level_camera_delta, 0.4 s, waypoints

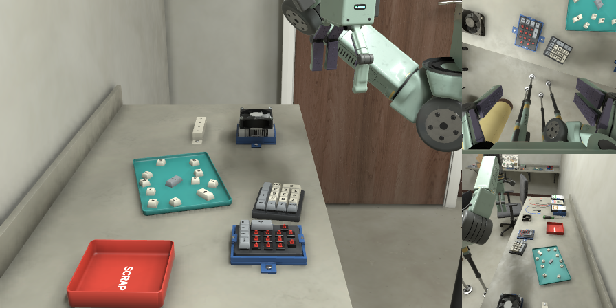R 171 233 845, -2 100 1, -25 -2 97, 120. Base. Camera 498, 0 39 92, 100 1 0

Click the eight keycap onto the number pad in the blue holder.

R389557582492502524500 B500500500
